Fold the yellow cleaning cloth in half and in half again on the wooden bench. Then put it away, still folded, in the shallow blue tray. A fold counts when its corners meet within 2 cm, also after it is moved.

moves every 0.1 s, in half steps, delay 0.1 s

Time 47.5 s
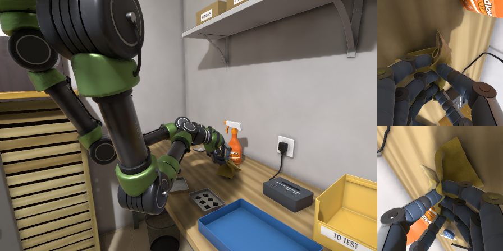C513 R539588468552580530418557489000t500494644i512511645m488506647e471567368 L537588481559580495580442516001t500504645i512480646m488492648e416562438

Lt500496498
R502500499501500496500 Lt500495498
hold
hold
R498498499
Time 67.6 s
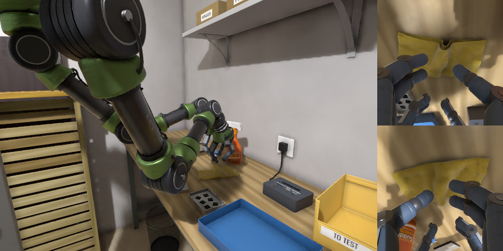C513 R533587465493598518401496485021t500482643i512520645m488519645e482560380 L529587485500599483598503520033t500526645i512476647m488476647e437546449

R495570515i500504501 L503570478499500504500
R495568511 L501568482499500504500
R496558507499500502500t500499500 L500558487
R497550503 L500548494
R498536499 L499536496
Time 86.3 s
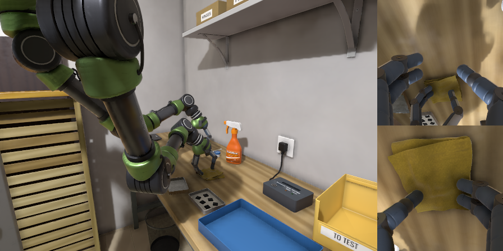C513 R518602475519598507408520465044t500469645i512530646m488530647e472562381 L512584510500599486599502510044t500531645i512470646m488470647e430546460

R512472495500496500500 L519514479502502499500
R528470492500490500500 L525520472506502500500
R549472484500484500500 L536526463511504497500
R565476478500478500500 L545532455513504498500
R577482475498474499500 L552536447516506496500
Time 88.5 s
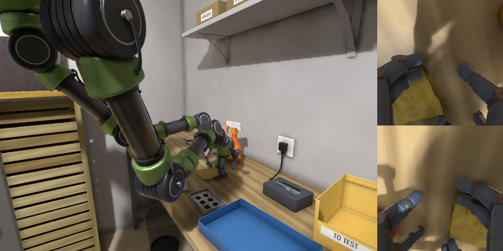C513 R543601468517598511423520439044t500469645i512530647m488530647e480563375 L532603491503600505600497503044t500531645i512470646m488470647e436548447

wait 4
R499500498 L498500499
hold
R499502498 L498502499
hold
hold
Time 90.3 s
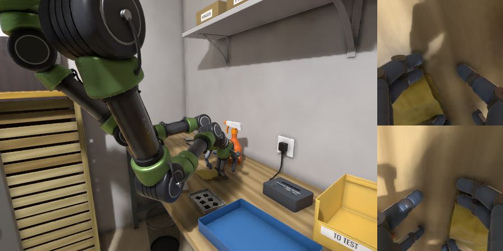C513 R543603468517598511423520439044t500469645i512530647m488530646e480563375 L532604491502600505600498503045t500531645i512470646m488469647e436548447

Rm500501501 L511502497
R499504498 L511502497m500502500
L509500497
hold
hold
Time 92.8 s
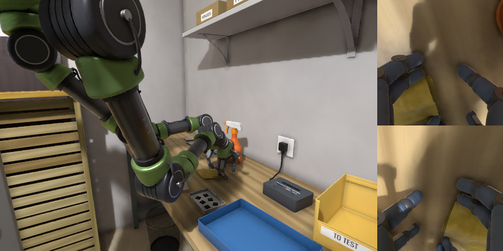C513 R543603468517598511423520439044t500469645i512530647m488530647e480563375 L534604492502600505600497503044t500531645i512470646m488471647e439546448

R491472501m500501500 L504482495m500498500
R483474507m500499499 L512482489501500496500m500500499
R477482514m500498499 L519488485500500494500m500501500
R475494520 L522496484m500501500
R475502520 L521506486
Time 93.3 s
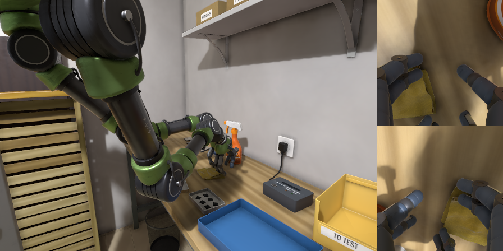C513 R540599469517598511423520439045t500469645i512530647m488531647e479563376 L536602490505600505600495503045t500531645i512470646m488469647e439546447

R481504513 L514508488499500498500
R488502507
hold
hold
hold
R503498490 L498500499
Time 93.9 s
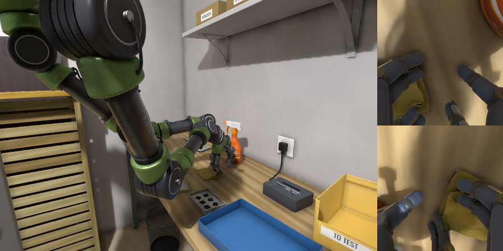C513 R538599472517598511423520439044t500469645i512530647m488530647e479562377 L539603488506600505600494503045t500531645i512470646m488470647e440545447

R507496483 L500502500
R509490478 L500502500
R508484480 L500502500
R504478487 L499502498
R499476496
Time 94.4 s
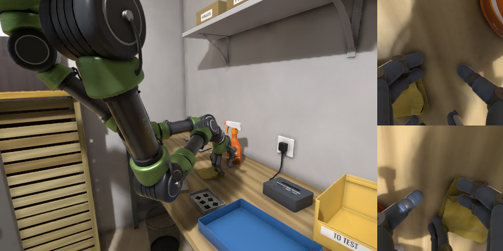C513 R539598469517598511423520439044t500469645i512530647m488530647e479563376 L539604489506600505600494503045t500531645i512470646m488470647e441544447

R498482501
L498500499
L498500499
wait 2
R495500509
R492504519498500499500 L498500499
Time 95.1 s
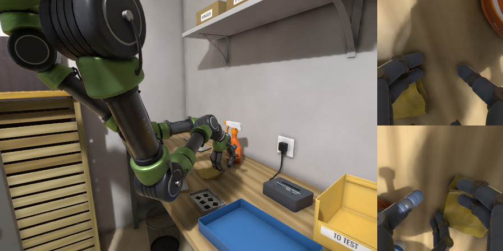C513 R539596469517598511423520439044t500469645i512530647m488530647e479563376 L539604489506600505600494503045t500531645i512470646m488470647e441544447

R490510524
R491518522497500497500 L498502499
R495524517497500497500
R497526510497500497500
R498526501497500497500
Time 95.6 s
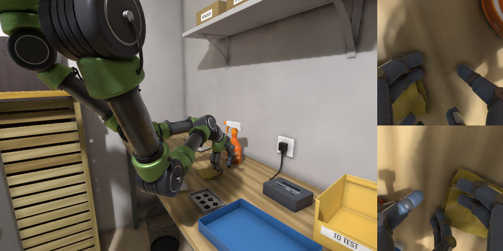C513 R538598473518598509423520439044t500469645i512530647m488530647e479562379 L539604489506600504600494503044t500531645i512470646m488470647e441544447

R499522498
hold
hold
hold
hold
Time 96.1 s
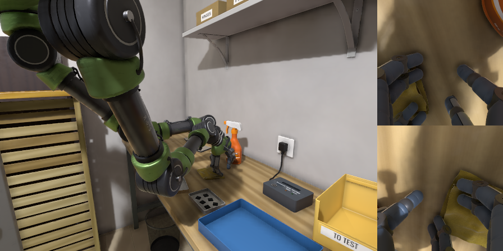C513 R538602473519598508424520439044t500469645i512530647m488530647e479561379 L539604489506600504600494503044t500531645i512470646m488470646e441544447

R499500496
R500500494 Lm500501500
R501500490
R501500490
R501500490
R502500492
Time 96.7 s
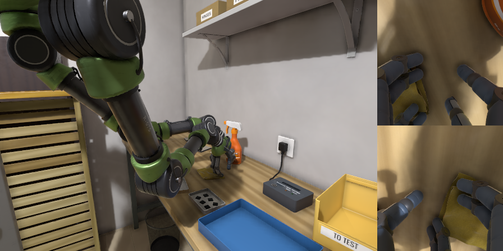C513 R538603472519598508424520439044t500469645i512530647m488530647e479562378 L539604489506600504600494503044t500531645i512470646m488470646e441544447

R502498494
hold
Lm500500501
R499500498
hold
hold
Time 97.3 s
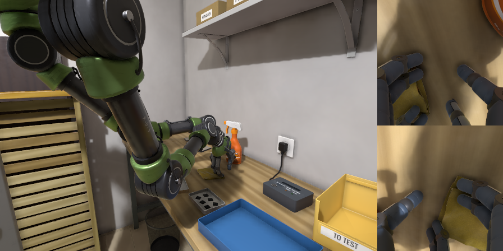C513 R539603471519598508424520439044t500469645i512530647m488530647e479562378 L539604489506600504600494503044t500531645i512470646m488470647e441544447

hold
R499500498
R499500496
R500500492
R503500490 Lm500499500
R504500489
R504500489
hold
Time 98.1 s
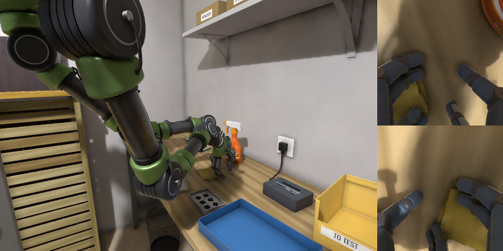C513 R539603470519598508424520439044t500469645i512530647m488530646e479563377 L539604489506600504600494503044t500531645i512470646m488470647e441544447

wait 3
R498502499m500501501
hold
R498504499m500502501 L498490499
L495480496501498498500
L484470491499496496500
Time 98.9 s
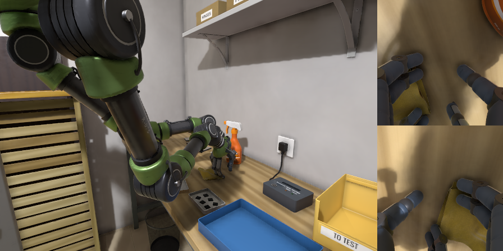C513 R539603469519598508424520439044t500469645i512530647m488529647e478563376 L539604489506600504600494503044t500531645i512470646m488470647e441544447

L465466483500494494500
Rm500503500 L449466476499492491500
R499502498m500503501 L436470470497490491500
L431478466497490491500
Rm500504501 L430486464497490491500
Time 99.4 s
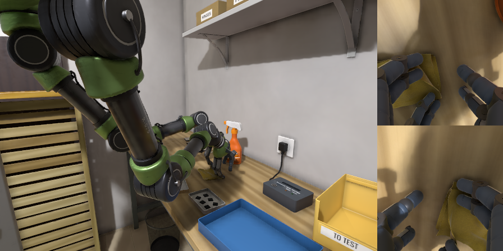C513 R539603469519598508424520439044t500469645i512530647m488529646e478563376 L531598485511599504599489509045t500531645i512470646m488470647e432552443

L435492466496492493500
L444496470498492493500
L462498480
hold
hold
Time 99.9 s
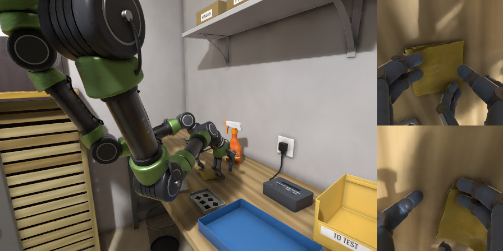C513 R539603469519598508424520439044t500469645i512530647m488529646e478563376 L520596479516599503598484514045t500531645i512470646m488470647e419561437

Rm500505501
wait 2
L497508497498500499500
L494518494
Rm500505501 L492524493
L492526493
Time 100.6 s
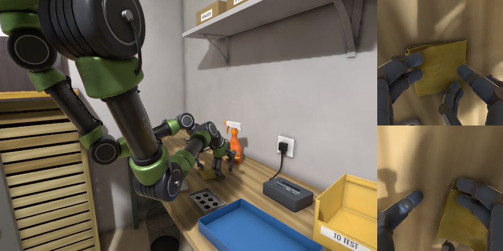C513 R539603469519598508424520439044t500469645i512530647m488529646e478563376 L520598479516599503598484514045t500531645i512470646m488470647e418562436

L495522494
L497522495
Rm500506501 L501516498
Rm500506502 L504512499
L506506500
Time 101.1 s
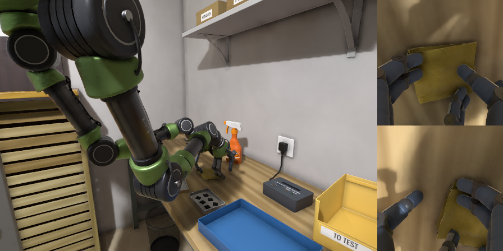C513 R539603469519598508424520439044t500469645i512530647m488530646e478563376 L519602478516599502598484514044t500531645i512470646m488470647e416562435

L508504500m500501500
Li500500501
hold
Rm500506501
hold
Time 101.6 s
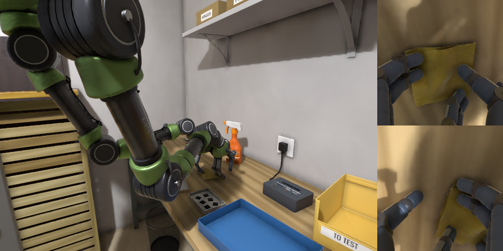C513 R539603469519598508424520439044t500469645i512530647m488530647e479563376 L520603478516599502598484514044t500531645i512470647m488470647e417562436

Li500501500
hold
R499500498 L501494498
R499496498 L500484500
R499484498 L501472504
R499470498 L501462511
R499458496m500503500 L502458515
R499454496m500497499 L502460520
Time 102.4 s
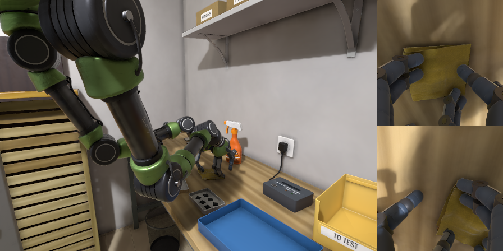C513 R540601468519598508424520439046t500469645i512530647m488534648e479563376 L520600479516599502598484514044t500531645i512470647m488470647e418562436

R499460496m500495499 L503468518
hold
R499488498
hold
hold
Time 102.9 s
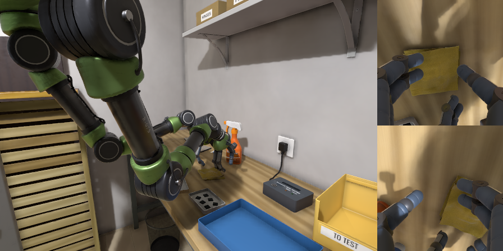C513 R540595468519598508424520439045t500469645i512530647m488531647e479563377 L521594482516599502598484514044t500531645i512470647m488470647e420560438

hold
R498502501 L514502502499500504500
R497504503 L533506508500498506500
R496508505 L556510515501498509500
R498510506 L570512517503496511500
R496510505502500501500 L576514519503496511500
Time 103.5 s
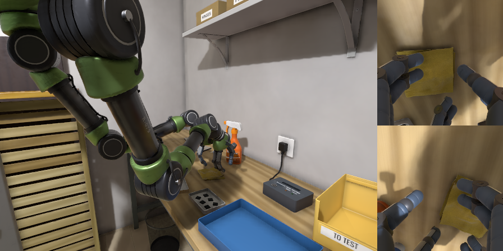C513 R539595468519598508424520439045t500469645i512530647m488531647e479562377 L525595483513599502598487515044t500531645i512470647m488470647e425557440

R496510505 L572514518503496511500
R497510503 L556518515504498507500
R497510503 L537522509
R498510501 L520526504
R498510499 L510526501
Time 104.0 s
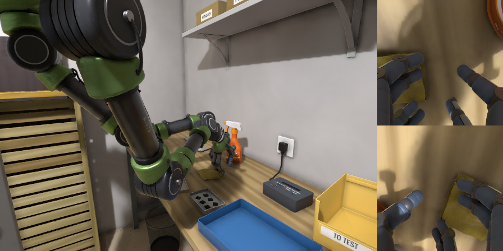C513 R539598470519598509424520439045t500469645i512530647m488530647e479562377 L539599487506600504598493517044t500531645i512470647m488470647e439546444

L502518501
R499504498
hold
hold
hold
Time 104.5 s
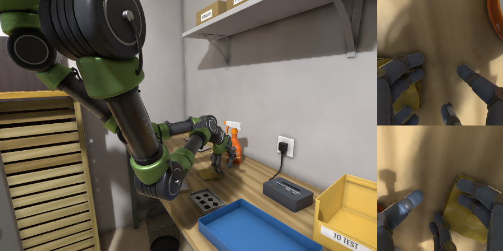C513 R539599470519598509424520439045t500469645i512530647m488530647e479563377 L540603487506600505598493517044t500531645i512470647m488470647e440545445

R498498499
hold
hold
L499498498
R498498499
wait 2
R498504499 L496500499500498500500
R498510499499500502500 L496504499
R498514499 L496506499502498501500
R498514499 L496506499
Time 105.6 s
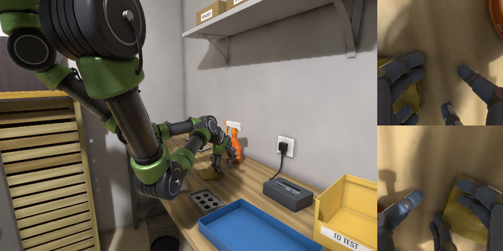C513 R539600470518598508423520439045t500469645i512530647m488530647e479563377 L540603487506600505598493518044t500531645i512470647m488470647e440546445

R498512499 L496506499
R498508499
R499506498
Lm500499500
R500502494
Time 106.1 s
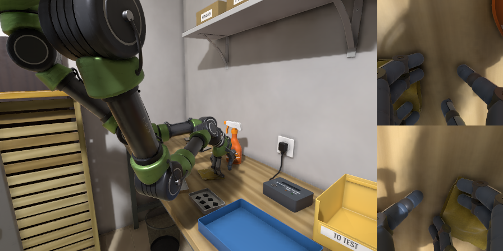C513 R539603470518598508423519439044t500469645i512530647m488530647e479563377 L539604487506600505598493518043t500531645i512470647m488471647e440546445

R501500490
R502500488
R502500488 Lm500498500
R501498490
R500498492
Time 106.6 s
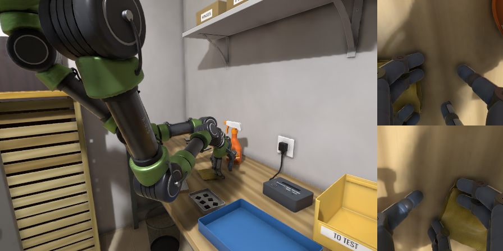C513 R539603468518598508423519439044t500469645i512530647m488529647e478563376 L539604487506600505598493518044t500531645i512470647m488471646e440546445

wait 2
Lm500498501
hold
Rm500501500
hold
R498496499 L498494499
R498490499 L498484499
R496480499500504500500m500501500 L493470504
